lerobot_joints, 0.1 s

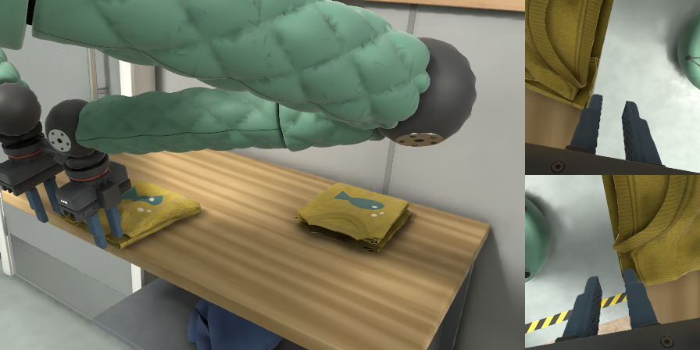R joints 73 32 -111 132 46 -82 17, 472 -26 854, 21 0 -98, 98 1 21, 24. L joints 82 42 -123 138 43 -74 18, 459 126 858, 21 0 -98, -98 -1 -21, 22. Torso joints 782. Base. Camera -13 -658 1283, 78 51 -37, 56 -82 5
{"right_j1.pos": 72.9, "right_j2.pos": 32.3, "right_j3.pos": -111.0, "right_j4.pos": 132.1, "right_j5.pos": 46.2, "right_j6.pos": -82.3, "right_j7.pos": 17.2, "right_grip.pos": 22, "left_j1.pos": 82.0, "left_j2.pos": 42.1, "left_j3.pos": -122.9, "left_j4.pos": 137.8, "left_j5.pos": 43.3, "left_j6.pos": -73.7, "left_j7.pos": 17.8, "left_grip.pos": 20, "t1.pos": 781.8, "forward.pos": 0.0, "left.pos": 0.0, "turn_left.pos": 0.0}

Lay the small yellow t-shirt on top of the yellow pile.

{"right_j1.pos": 74.6, "right_j2.pos": 33.4, "right_j3.pos": -109.1, "right_j4.pos": 132.8, "right_j5.pos": 54.0, "right_j6.pos": -81.5, "right_j7.pos": 15.0, "right_grip.pos": 22, "left_j1.pos": 84.6, "left_j2.pos": 43.1, "left_j3.pos": -121.7, "left_j4.pos": 138.1, "left_j5.pos": 51.8, "left_j6.pos": -72.4, "left_j7.pos": 14.4, "left_grip.pos": 20, "t1.pos": 781.8, "forward.pos": 0.0, "left.pos": 0.1, "turn_left.pos": 0.0}
